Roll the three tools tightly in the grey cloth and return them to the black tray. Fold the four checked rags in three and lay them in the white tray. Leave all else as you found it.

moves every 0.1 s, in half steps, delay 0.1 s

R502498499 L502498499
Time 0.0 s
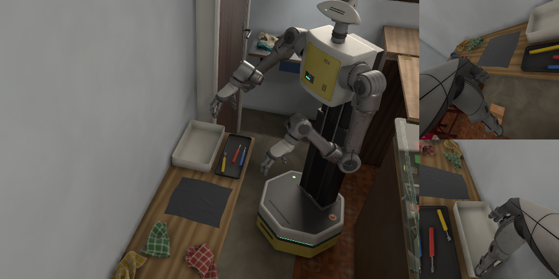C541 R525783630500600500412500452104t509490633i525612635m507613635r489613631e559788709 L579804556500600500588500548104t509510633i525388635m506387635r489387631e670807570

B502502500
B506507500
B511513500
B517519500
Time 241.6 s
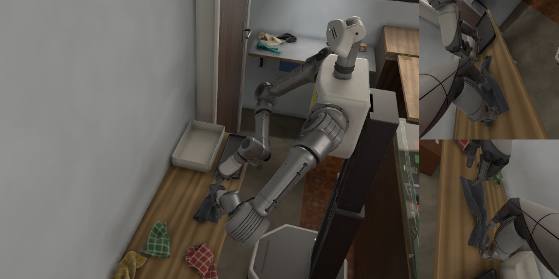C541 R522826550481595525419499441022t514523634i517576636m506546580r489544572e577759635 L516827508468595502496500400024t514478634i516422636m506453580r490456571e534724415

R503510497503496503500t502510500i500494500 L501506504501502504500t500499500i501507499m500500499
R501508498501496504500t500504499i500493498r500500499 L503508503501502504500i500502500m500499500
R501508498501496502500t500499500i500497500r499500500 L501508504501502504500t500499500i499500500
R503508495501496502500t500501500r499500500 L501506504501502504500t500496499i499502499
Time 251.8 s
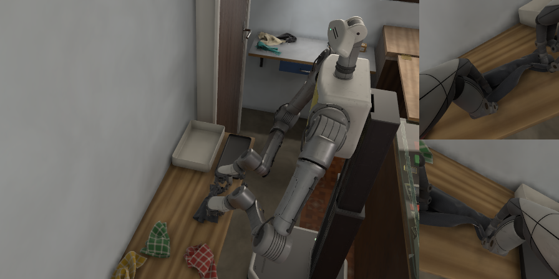C541 R520837549492599486408498538000t517541632i518559633m507547577r489544568e601780617 L513837514500599516597504476013t515470634i516429636m507453580r489457571e555754420

Rt499499501i499503501m500500497r500500497
Ri499501501m500500497r500501497 Lt500498500i500502500
Rt500505499i501495499m500500497 Lt501495500i500506500
Rt501510497i502489496m500500497r500501498
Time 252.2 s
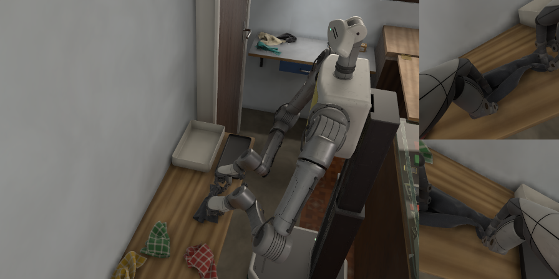C541 R520837549492599486408498538000t517542632i518560634m507547573r489544565e601780617 L513837514499599516597505476013t515470634i516430636m507453580r489457571e555754420

Rt501511496i502489496m500500497r500501497 Lt501494500i501506500
Rt501512496m500501497 Lt501494500i501507500
Rt501511496r500501498 L501506502t501493500i501507500
Rt501512496 Lt502492499i501507499
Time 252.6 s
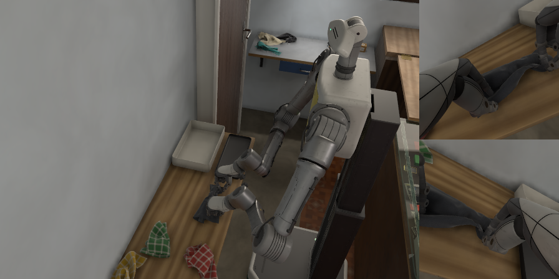C541 R520837549492599486408498538000t517543632i518559634m507548569r489546561e601780617 L514836513499599516597505476007t515469635i517438636m507453580r489457571e555754420

Rt501512496i502489496m500500499r500501499 Lt502491499i501507499
Rt501512496 Lt502490499i501505499
Rt501512496i502488495 Li500504499
Rt501512496 Lt501493499i500503499
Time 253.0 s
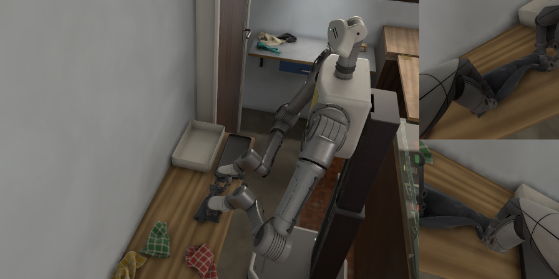C541 R520837549492599486408498538000t517543633i519559634m507548568r489547560e601780617 L514837514499599516597505476000t516462635i518446635m507453580r489457571e555754420

Rt501512496 Lt501492499
Rt501512496 Lt501491499
Rt501512496 Lt502491499
Rt501512495 Lt502489499
Rt501512495 Lt502490497
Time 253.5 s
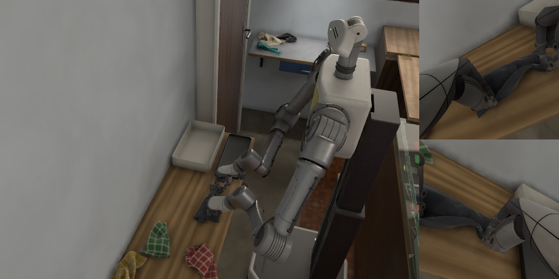C541 R520837549492599486408498538000t518544633i519559634m507548568r489547560e601780617 L514836514499599516597505476000t516461636i518445635m507453580r489457571e555754420

Rt501512496 Lt502483494i502510496m500500498r500500498
Rt501512496 Lt503476491i503517493m500500496r500500497
Rt501512496 Lt503475491i503518492r500500497
Rt501512495 Lt503476491m500500497r500500497
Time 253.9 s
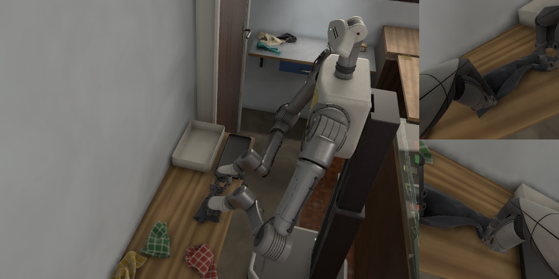C541 R520837549492599486408498538000t517543633i519559634m507548568r489547560e601780617 L514837514499599516597505476000t517460636i519445635m507453578r489457569e555754420

Rt501512495 Lt503477492i501519492m500500497r500500497
Rt501512495 Lt503477492m500500497r500500497
Rt501512496 Lt503477492m500500497r500499497
Rt501512496 L501506502t503477491m500500497r500499497
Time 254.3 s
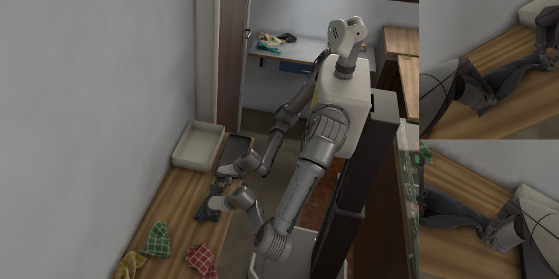C541 R520837549492599486408498538000t518543633i519559634m507548568r489547560e601780617 L513837514499599516597505476000t517458636i518445636m507453574r489457566e555754420

Rt501512496 Lt503477491m500500497r500499497
Rt501512496 L500506500t503477491m500500497
Rt501512496 Lt503477491m500499497r500499498
Rt501512495i501487495 Lt503476491
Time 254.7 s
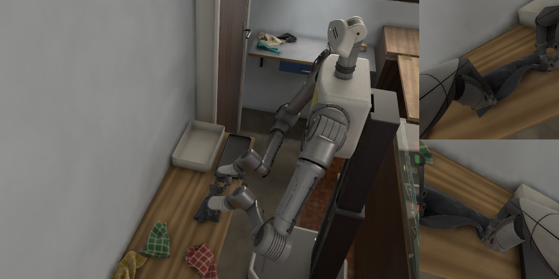C541 R520837549492599486408498538000t518544633i519559634m507548568r489547560e601780617 L513837514499599516597505476000t517459636i518445635m507453570r489455562e555754420

Rt501512495 Lt503476491r500498499
Rt501512495 L498506501t503476491
Rt501512495 Lt503476491
Rt501513496 Lt503476491
